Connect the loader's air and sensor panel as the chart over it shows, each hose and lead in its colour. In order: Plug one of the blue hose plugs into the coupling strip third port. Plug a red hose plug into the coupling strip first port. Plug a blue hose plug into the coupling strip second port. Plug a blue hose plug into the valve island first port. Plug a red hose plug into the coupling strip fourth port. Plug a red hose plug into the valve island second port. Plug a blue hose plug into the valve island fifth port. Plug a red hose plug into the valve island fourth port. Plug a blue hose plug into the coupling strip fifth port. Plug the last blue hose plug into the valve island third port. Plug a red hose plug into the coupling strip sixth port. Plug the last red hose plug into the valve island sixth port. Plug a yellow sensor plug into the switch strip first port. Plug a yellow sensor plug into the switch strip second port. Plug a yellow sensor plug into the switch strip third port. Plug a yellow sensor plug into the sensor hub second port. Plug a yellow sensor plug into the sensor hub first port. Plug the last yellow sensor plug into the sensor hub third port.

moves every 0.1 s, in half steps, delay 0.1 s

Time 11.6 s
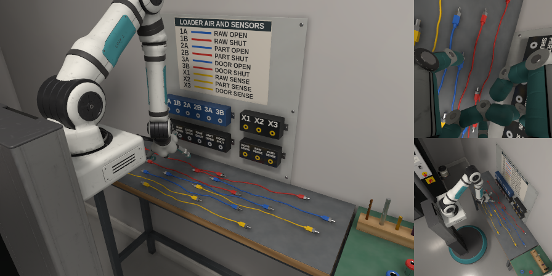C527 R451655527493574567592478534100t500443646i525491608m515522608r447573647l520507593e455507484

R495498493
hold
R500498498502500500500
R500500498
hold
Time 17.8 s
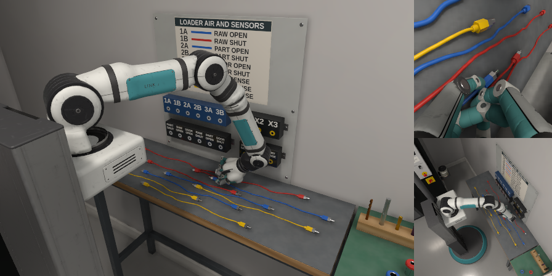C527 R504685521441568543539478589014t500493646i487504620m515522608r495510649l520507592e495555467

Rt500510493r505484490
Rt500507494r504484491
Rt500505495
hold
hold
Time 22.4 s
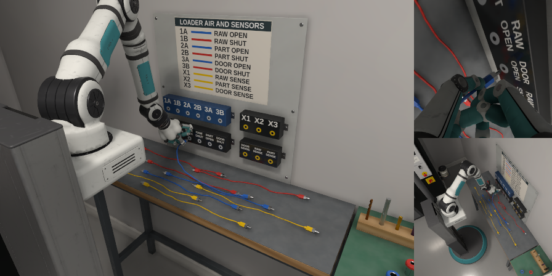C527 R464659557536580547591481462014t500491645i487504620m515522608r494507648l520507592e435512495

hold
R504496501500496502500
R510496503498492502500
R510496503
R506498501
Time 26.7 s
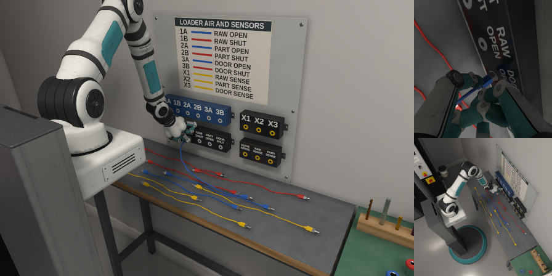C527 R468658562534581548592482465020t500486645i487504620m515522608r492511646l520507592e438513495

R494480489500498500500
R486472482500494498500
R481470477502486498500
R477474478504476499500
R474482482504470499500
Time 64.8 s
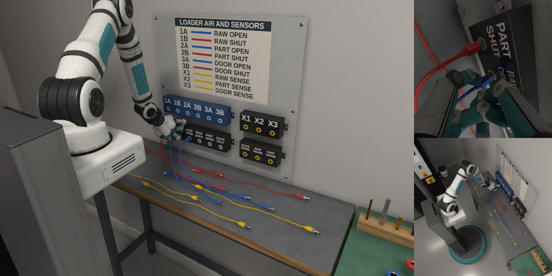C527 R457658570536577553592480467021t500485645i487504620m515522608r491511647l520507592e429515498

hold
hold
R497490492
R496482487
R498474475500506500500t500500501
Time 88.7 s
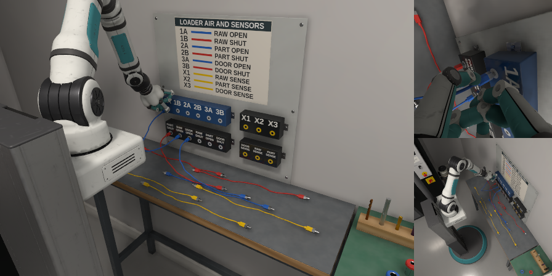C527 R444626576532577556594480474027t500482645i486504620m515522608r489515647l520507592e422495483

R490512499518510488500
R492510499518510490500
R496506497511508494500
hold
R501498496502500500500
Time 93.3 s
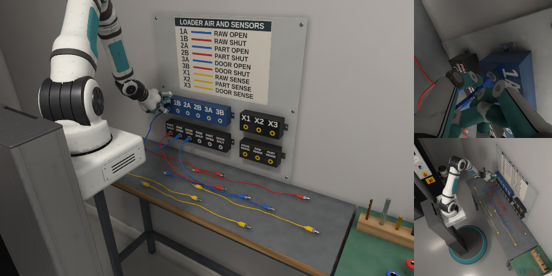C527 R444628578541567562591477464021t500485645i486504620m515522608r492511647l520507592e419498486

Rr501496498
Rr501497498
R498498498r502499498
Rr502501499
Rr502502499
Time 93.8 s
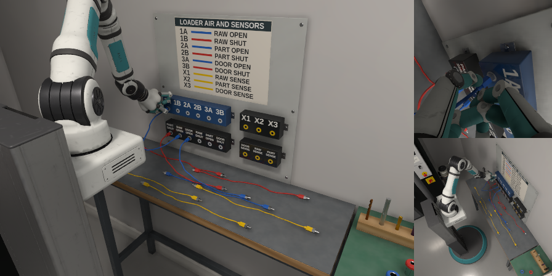C527 R444628578541567562591477464021t500485645i486504620m515522608r492511646l520507592e419498486

Rr501502500
Rr501502501
R499492494r500501501
R497484492r499500502
R498476484500496500500t500501500r499498500
R502470474500490500500
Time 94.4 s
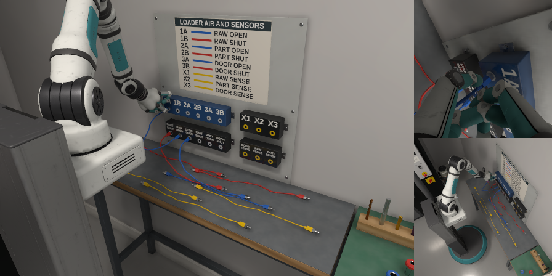C527 R444626577541567562591477465022t500485645i486504620m515522608r492513648l520507592e419496484

R513472470500482500500
R525480467500476500500
R531486468500472500500
R531490470500470500500
R531494470500470500500
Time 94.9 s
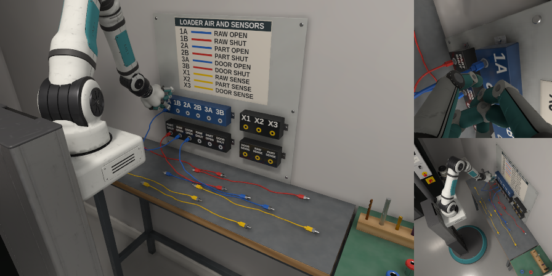C527 R448620570527567569596477485021t500486645i486504620m515522608r491511647l520507592e427489476

R531502470500470500500
R528512472500470500500
R530522472500470500500
R535538471500466500500
R537554467500464500500
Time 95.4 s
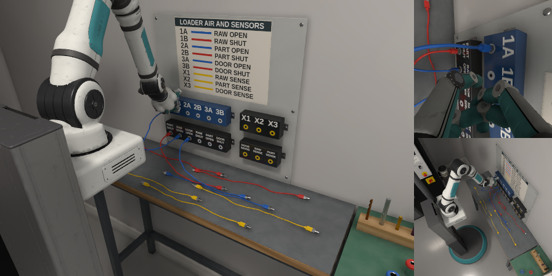C527 R456624563507567574596477512021t500486645i486504620m515522608r491511647l520507592e439491475

R537562465500462502500
R537564465500462502500
R537562465500462500500
R537562465500462500500
R537562465498462500500
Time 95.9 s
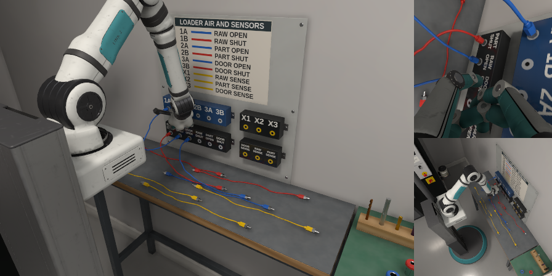C527 R466641554480567571586477545021t500486645i486504620m515522608r491511647l520507592e460506479

R537564465498462500500
R537564465500462500500
R537562467500462500500
R539560467500462498500
R537558467500462498500
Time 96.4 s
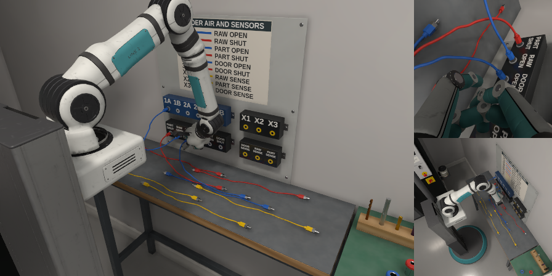C527 R476659545456568559564477573021t500486645i486504620m515522608r491511647l520507592e477525479

R537554467500464500500
R537550469498464500500
R535546469498464500500
R530540472500468500500
R521528481500478498500
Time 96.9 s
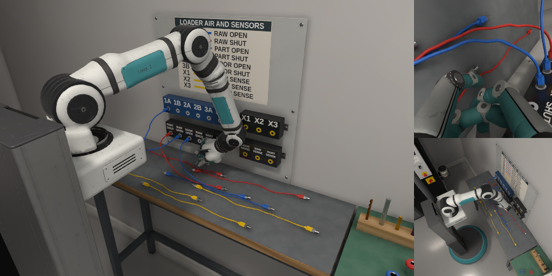C527 R486674536439568540535478591021t500486645i486504620m515522608r491511647l520507592e486545478

R512516490500488498500
R505506495500494500500
hold
R498498498
hold
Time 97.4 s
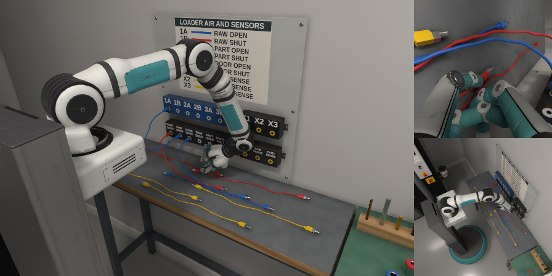C527 R488678534435568535527477594021t500486645i486504620m515522608r491511647l520507592e487549478

hold
R498500500
R493510509500504498500
R485520518500508498500
R483526520500510500500
R483528518500508500500
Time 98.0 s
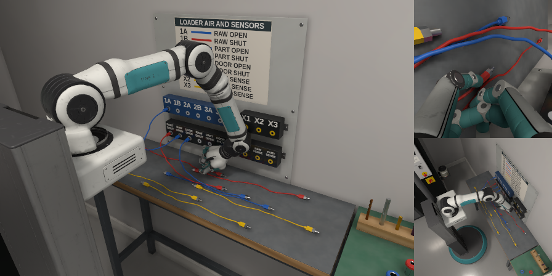C527 R486682538437568538531477592021t500486645i486504620m515522608r491511647l520507592e486551480

R486520512
R491510505
R494502501
hold
hold
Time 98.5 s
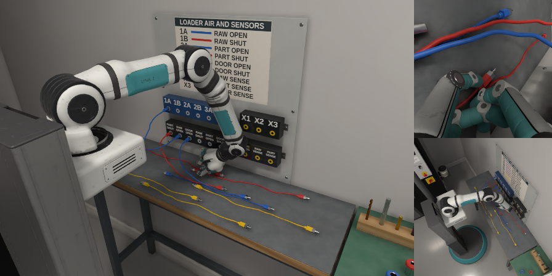C527 R484685540438568539533477592019t500486645i486504620m515522608r493511646l520507592e485553481

hold
R496502497
R494502497
hold
Rt500500499
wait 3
Rt500508500r502494500
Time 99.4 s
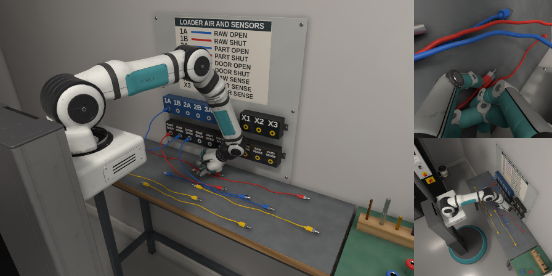C527 R484685540438568539533477592019t500486644i486504620m515522608r494511646l520507592e485553481

hold
Rt500507500r503494499
R498500498t500510497r504491497
Rt500515492r504487494
Rt500517488r504484492
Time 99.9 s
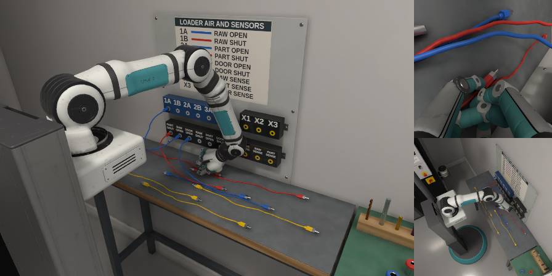C527 R484685539438568539533477592014t500493646i486504620m515522608r495510648l520507592e485554481

Rt500513491r504482490
Rt500510493r503481490
Rt500508494r501480489
hold
hold
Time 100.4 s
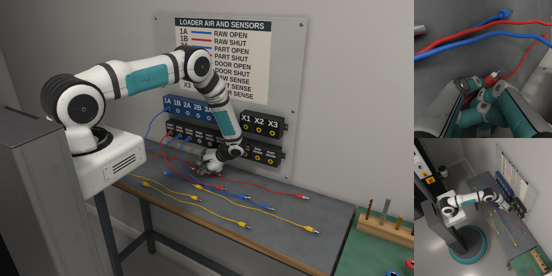C527 R484685540438568539533477592013t500493646i486504620m515522608r495508648l520507592e485554481

hold
R496492497
R497482495500502500500
R495468491500508500500
R492456487498514498500
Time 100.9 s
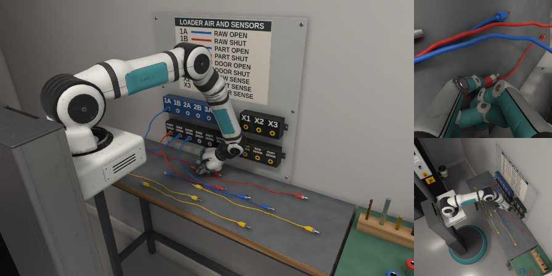C527 R483682539439568541535477591014t500492646i486504620m515522608r490505648l520507592e485549481

R487452480496522497500
R481452475496530497500t500505497r512502496
R478454470497534495500t500507494r515501494
R478456470497534495500t500507494r515500494
R478458472496534497500t500502499r505499498
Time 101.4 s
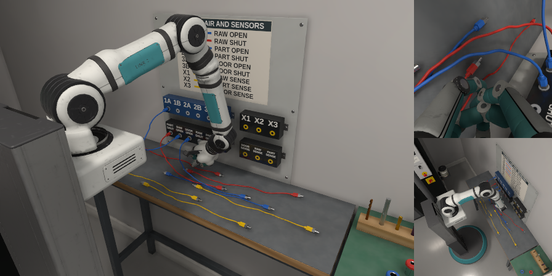C527 R479669533455572553558478578010t500497642i486504620m515522608r499509645l520507592e481528477

R479462477496534497500t500500501r499497500
R488476486496522497500t500501499r497496500
hold
Rr499497499
R500500500r499497499
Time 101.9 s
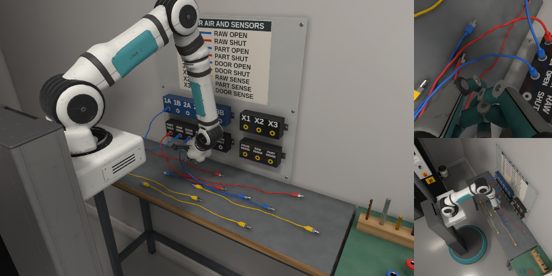C527 R476664530466574558570479568011t500496643i486504620m515522608r497508646l520507592e478520475

hold
Rt500490502r493505501
hold
R501498496t500493501
Rt500500498r498503500
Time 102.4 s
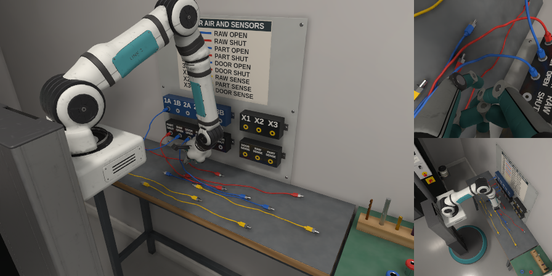C527 R476664530466574558570479568021t500487644i486504620m515522608r491512647l520507592e478520475

Rt500502497
Rt500503497
Rt500503497
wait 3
R498492498
R501484496
R506476487
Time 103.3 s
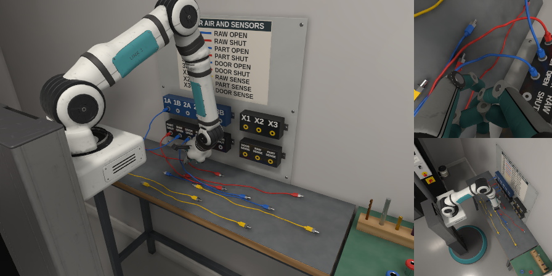C527 R476663530466574558570479568019t500491639i486504620m515522608r490513647l520507592e478518475

R512474475
R514476472
R514480476t500499501
R508488485
hold
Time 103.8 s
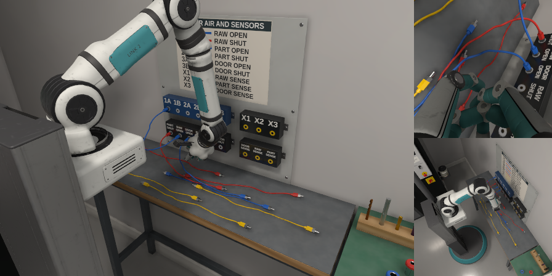C527 R480657524466574558570479568019t500491640i486504620m515522608r490513647l520507592e478514469

Rt500499501
hold
Rt500499501
R498498498t500499501
Rt500499502
R496498499t500499502
Rt500498502
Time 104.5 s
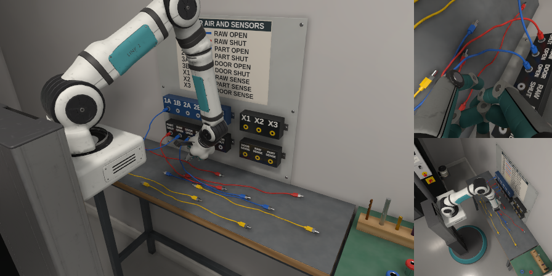C527 R479658525466574558570479568021t500488643i486504620m515522608r490513647l520507592e478514470

Rt500498502
hold
Rt500499501
Rr501498500
hold
hold
Rr501499500
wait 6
R502504500500494500500
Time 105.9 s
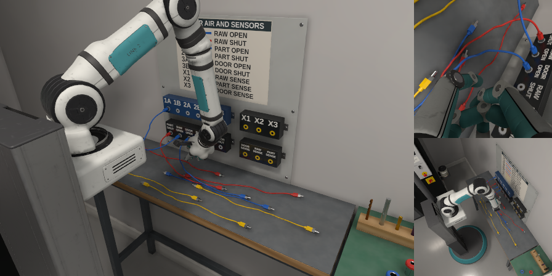C527 R479658525466574558570479568020t500486645i486504620m515522608r492511647l520507592e478514470

R505510505502486500500
R506518511504476503500
R510524516504468503500
R510526516504466503500
R508526513504466503500
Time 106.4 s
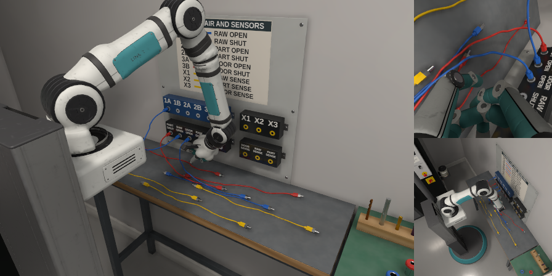C527 R481663528451572550552478582020t500486645i486504620m515522608r492511647l520507592e482523473

R506530511502466502500
R505536509501466504500
R501542504503466505500
R500544500504468503500
R500536498502474502500
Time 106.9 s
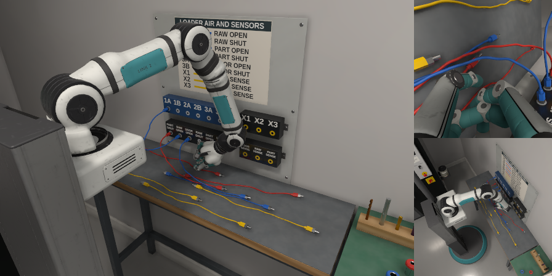C527 R482674530435569533524477595020t500486645i486504620m515522608r492511647l520507592e485541478

R498526498500482502500
R498512498500490500500
hold
hold
hold
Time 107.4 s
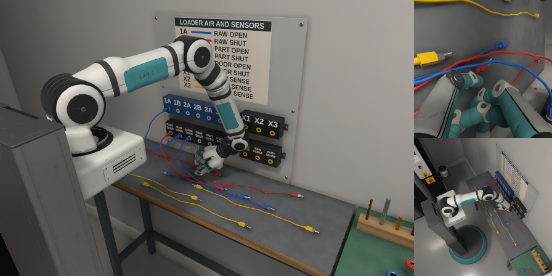C527 R482678530432568527515478596020t500486645i486504620m515522608r492511647l520507592e486546479

R491508505
R484516510
R478520509
R475518504
R476512497
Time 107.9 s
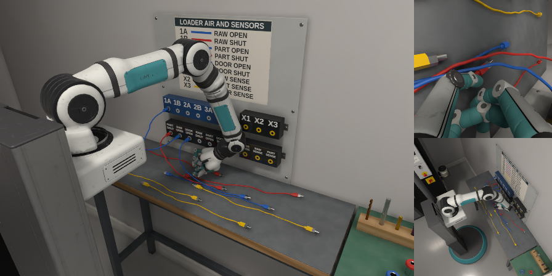C527 R477682532432568527515478596020t500486645i486504620m515522608r492511647l520507592e484550482

R482506487
R488508486
R493510493
R494508497
R494506501
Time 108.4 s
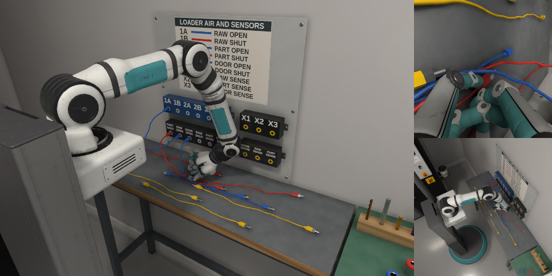C527 R474684530432568527515478596020t500486645i486504620m515522608r492511647l520507592e484550482

hold
hold
Rt500500499
hold
hold
Rt500507501r505493499
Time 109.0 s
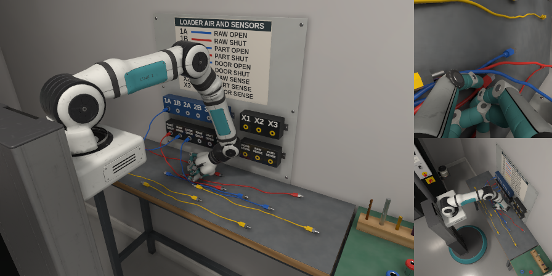C527 R474685530432568527515478596020t500487644i486504620m515522608r492511647l520507592e483551482

hold
Rt500508500r504493499
Rt500511496r505491497
Rt500515491r506488494
Rt500516490r507485490
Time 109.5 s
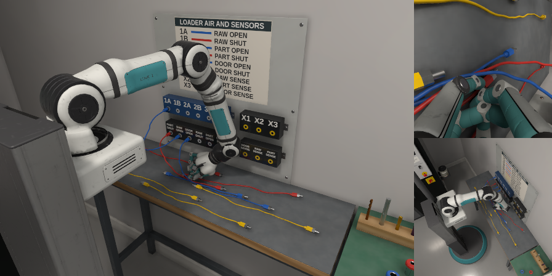C527 R474685530432568527515478596014t500493646i486504620m515522608r495510649l520507592e484551482

Rt500512492r505484491
Rt500508494
Rt500505496
hold
hold
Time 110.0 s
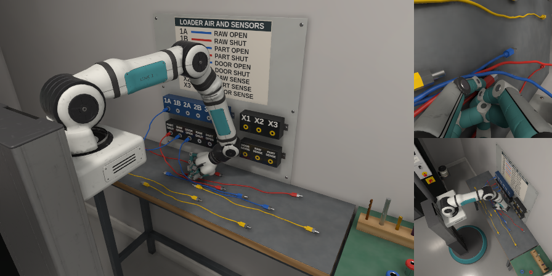C527 R474685530432568527515478596014t500493646i486504620m515522608r495509649l520507592e484551482

R502496498500502500500
R508492501500504500500
R519486505500510500500
R527478508500516500500
R531468509500522500500
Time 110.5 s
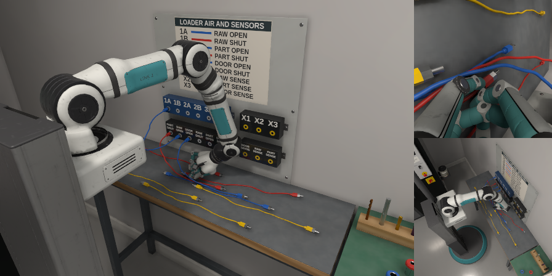C527 R477683531434568530521478595014t500492646i486504620m515522608r494508649l520507592e485549481

R531460509500530500500
R523456505500534498500
R514456500500536498500
R507458495498536498500
R501458490498536498500
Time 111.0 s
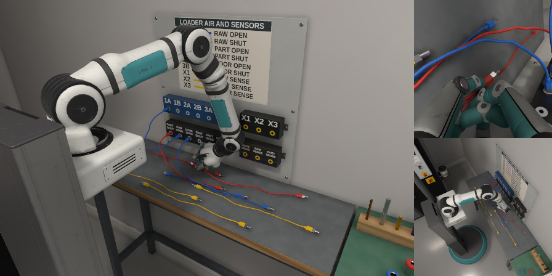C527 R484672534447569549548478585014t500492646i486504620m515522608r494508649l520507592e485534476

R497458490498536498500
R497460490498536498500
R497460492496536497500
R495460493496536499500
R490466497498536500500
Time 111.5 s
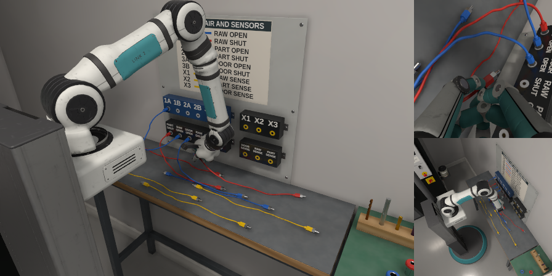C527 R484661532468572562574479564014t500492646i486504620m515522608r494508649l520507592e479518473

R488474500498536498500
R484482502496536497500
R479486503496536499500
R479488505496538499500
R479490505496538499500
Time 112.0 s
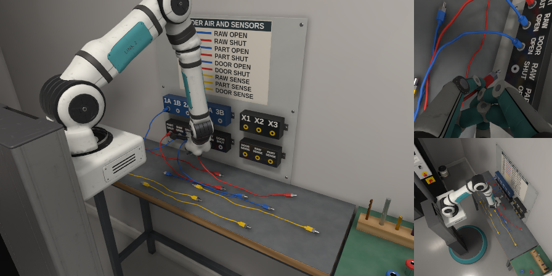C527 R481656533491574567591480535014t500492646i486504620m515522608r494508649l520507592e469510475

R479488505496536499500
R479488505496536499500
R481490507496538501500t500502499
R480492509496538501500t500506495
R480494513496536501500
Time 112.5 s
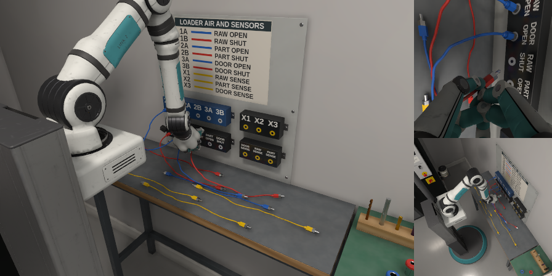C527 R476654535514577562598481502014t500491647i486504620m515522608r494507648l520507592e456505482

R482496515496536501500t500508494r505486491
R483498520494536501500t500511492
R485500522494536501500t500515490
R490504525496530501500t500518488
R502510529498522502500
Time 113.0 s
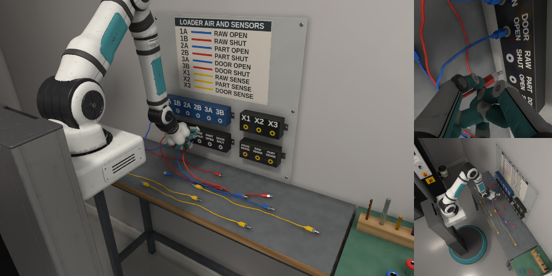C527 R471654541532580550594481470014t500491646i486504620m515522608r494507648l520507592e443505488

R513514532498512502500
R521516533500506502500t500504497
R519512525t500503497
R512508514t500502497
R505502505
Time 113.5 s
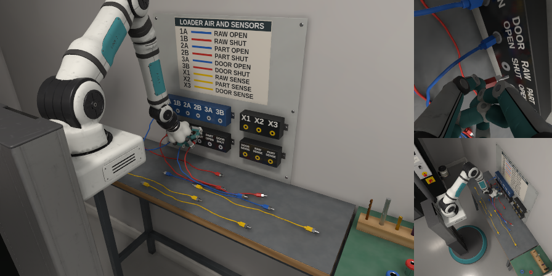C527 R475658550535581547591482462011t500492644i486503620m515522608r495503646l520507592e443510492

Rt500506495
R500498498500500498500t500507496r504490493
Rt500506497
Rt500505498
Rt500505498
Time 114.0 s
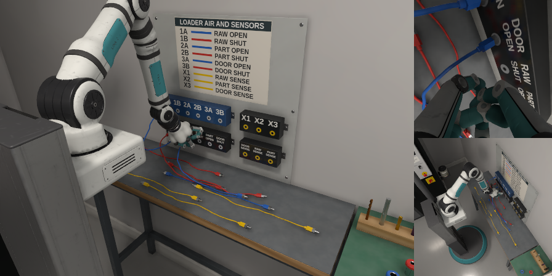C527 R475659550536581547591482462011t500492644i486503620m515522608r495503645l520507592e443510492

Rt500494500r497508501
Rt500494500
Rt500496499r497508501
Rt500500498
hold
hold
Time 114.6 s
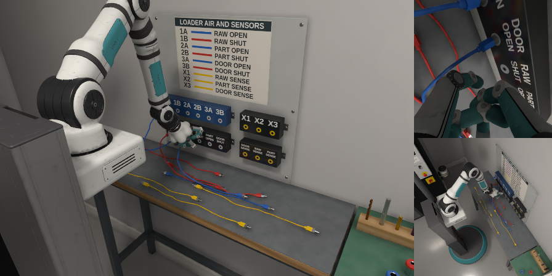C527 R475658550536581547591482462019t500488642i486504620m515522608r492511646l520507592e443510492

hold
Rt500500501
Rt500499502
Rt500498502
Rt500498502
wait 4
R503498496
hold
hold
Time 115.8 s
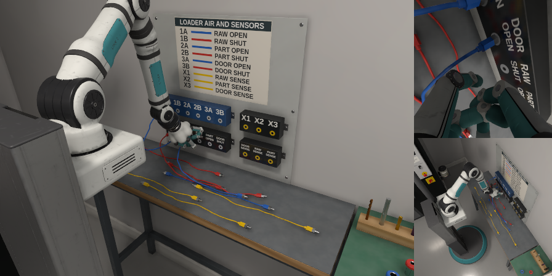C527 R475658550536581547591482462021t500486645i486504620m515522608r492512646l520507592e443510492

R497490493
R496482487
R501474478500506500500
R511470467502512500500
R526476459502520498500
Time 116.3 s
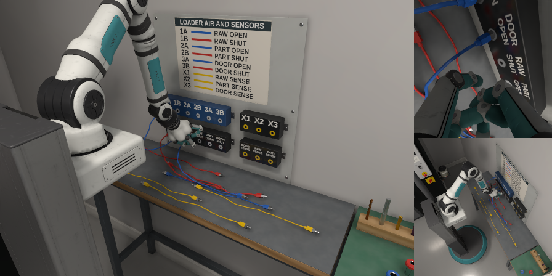C527 R476654545538581545589482458021t500486645i486504620m515522608r492512646l520507592e442505489

R541484453503528496500
R550492449503534496500
R554498447503536496500
R558508446503536494500
R565518445503536494500
